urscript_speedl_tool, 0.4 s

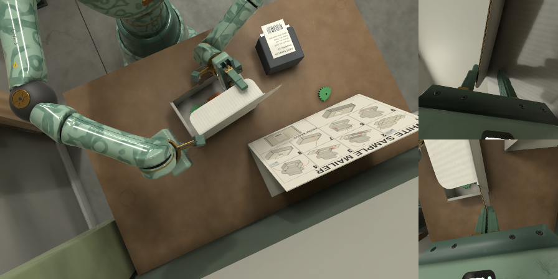R -67 862 56, 21 97 16, 57 1 -82, 2. L 103 848 211, 49 -50 -72, 28 87 -41, 42. Base. Camera 1051, 1 100 9, 100 -1 0

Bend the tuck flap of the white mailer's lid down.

speedl(in_tool([0.000, 0.000, 0.000, 0.00, 0.00, 0.00]), a=5) # right
rq_move(255) # right
speedl(in_tool([-0.008, -0.031, 0.022, -1.08, -0.01, 0.00]), a=5) # left
rq_move(153) # left
set_base([0.000, 0.000, 0.000])
